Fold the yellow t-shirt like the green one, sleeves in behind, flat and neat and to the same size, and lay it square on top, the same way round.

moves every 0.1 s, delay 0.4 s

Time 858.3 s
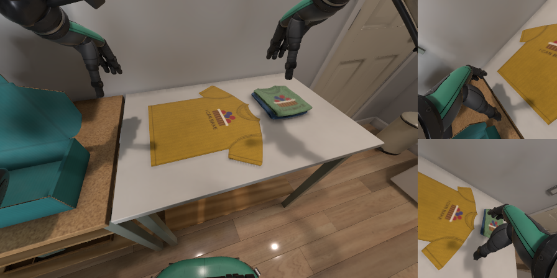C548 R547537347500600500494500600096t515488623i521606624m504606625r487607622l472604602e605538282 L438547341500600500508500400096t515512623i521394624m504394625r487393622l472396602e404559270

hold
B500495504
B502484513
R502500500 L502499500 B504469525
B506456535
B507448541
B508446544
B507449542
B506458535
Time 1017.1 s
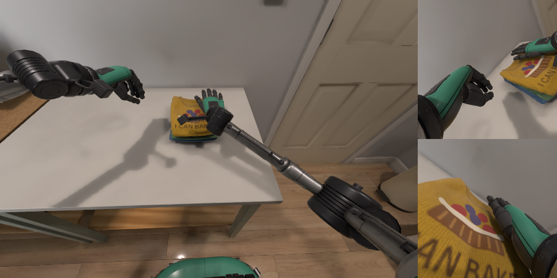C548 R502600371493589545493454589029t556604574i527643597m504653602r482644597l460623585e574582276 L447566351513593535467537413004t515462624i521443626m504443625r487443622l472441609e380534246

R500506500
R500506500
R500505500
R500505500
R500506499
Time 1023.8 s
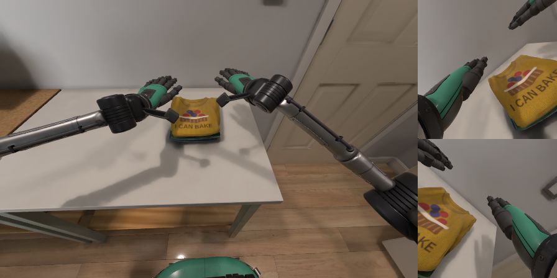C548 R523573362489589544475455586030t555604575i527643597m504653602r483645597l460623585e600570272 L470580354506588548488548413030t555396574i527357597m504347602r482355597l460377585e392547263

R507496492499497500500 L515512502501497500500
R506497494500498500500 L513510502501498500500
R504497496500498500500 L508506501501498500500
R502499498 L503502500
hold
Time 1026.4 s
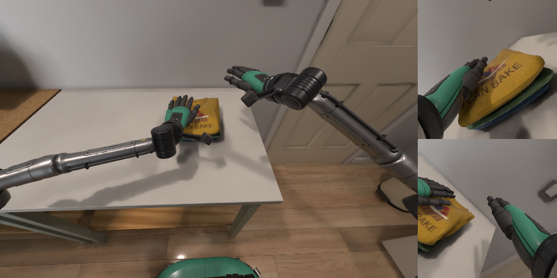C548 R530569357485590541467456583030t555604575i527643597m504653602r483645597l460623585e609566267 L482598354502587550496550413030t555396574i527357597m504347602r482355597l460377585e404558270

L500505500
L500505500
L500505500
L500506500
L500506500
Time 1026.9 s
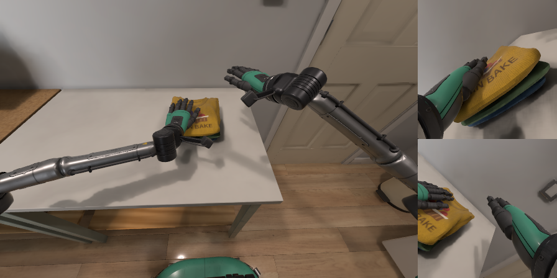C548 R530569357485590541467456583030t555604575i527643597m504653602r483645597l460623585e609566267 L482601354502587550496550413030t555396574i527357597m504347602r482355597l460377585e404560270

L500505499
L500505499
L500506500
L500506500
L500507500
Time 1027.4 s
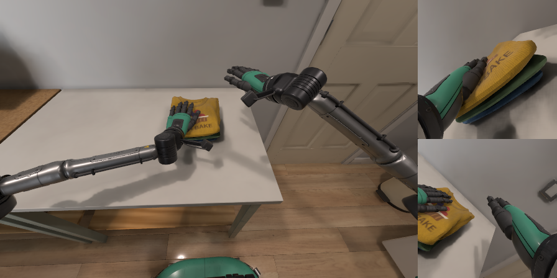C548 R530569357485590541467456583030t555604575i527643597m504653602r483645597l460623585e609566267 L482604355502587550496550413030t555396574i527357597m504347602r482355597l460377585e405561270

L500508500500500500500e501500501
L500509500t500500501
L500500500l500501501
Lr500501501
hold
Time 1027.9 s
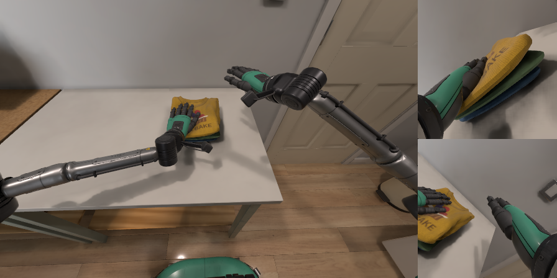C548 R530569357485590541467456583030t555604575i527643597m504653602r483645597l460623585e609566267 L482606355503587550496550414029t555396574i527357597m504347602r482355597l460377585e405562270

hold
hold
hold
L500503500
L500505500
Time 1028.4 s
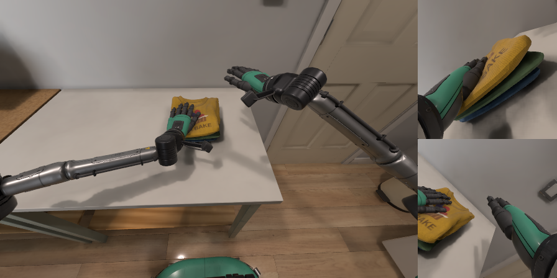C548 R530569357485590541467456583030t555604575i527643597m504653602r483645597l460623585e608566267 L482605354503587550496550413029t556396575i526357597m504347602r482355598l460377585e405561270

L499506500
L499506500
Lt500500499
L499507500
hold
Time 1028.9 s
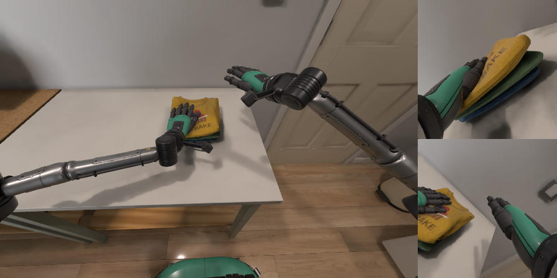C548 R530569357485590541467456583030t555604575i527643597m504653602r483645597l460623585e609566267 L483606355503586550496550414029t555396575i526357597m504347602r482355597l460377585e405562270

L500508500
Lt499500501
Lt498500501
Lt498500501
Lt498500501l500499500
Lt498500501
Lr501500500
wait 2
Lr500501501
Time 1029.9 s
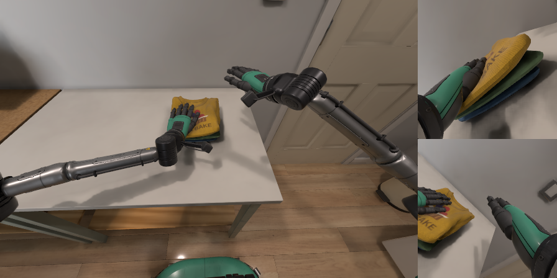C548 R530569357485590541467456583030t555604575i527643597m504653602r483645597l460623585e609566267 L483606355503587550496550413028t552395574i526357597m504347602r482355597l460376584e405562270

Lt499500500
Ll500501500
L500500501500500500500r500501501
L500499501t499499500l500501501
L499499501501499502500
L499494500
L499488500t501501500
L499484503
L498484506500499500500t504501500r500499500
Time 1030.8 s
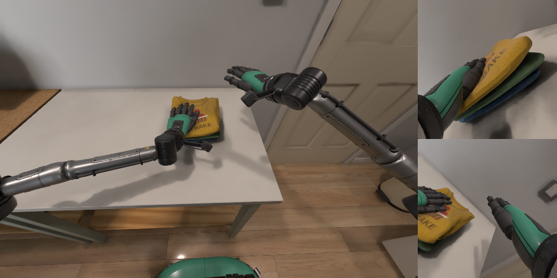C548 R530569357485590541467456583030t555604575i527643597m504653602r483645597l460623585e609566267 L483605354503587550496550413028t550395574i526357597m504347602r482356598l460377585e405561270

L497485512499499500500
L497487519498499499500t503501500
L497492522498500499500t502501500e505491508
L497498521498500499500e506493508
L497502519498499499500t501500500e506497506
